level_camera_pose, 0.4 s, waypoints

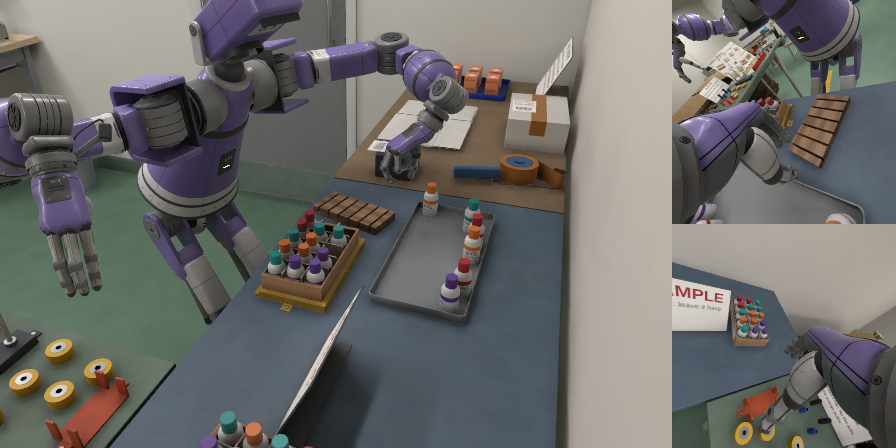R -379 467 647, 0 100 0, 40 0 -92, 96, tips 15 -12 123, 21 106 124, 4 106 125, -13 107 122. L 149 604 1181, -1 100 -2, 95 1 33, 38, tips 15 -20 124, 24 -73 125, 7 -73 125, -10 -40 66. Base. Camera 741, -1 53 85, 100 2 0
R405617412500600500540500408096t500500500i500500500m500500500r500500500 L537651545499600498595501533038t500500500i500500500m500500500r500500500 B500500500

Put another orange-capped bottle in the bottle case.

L557653554500600500595500533038
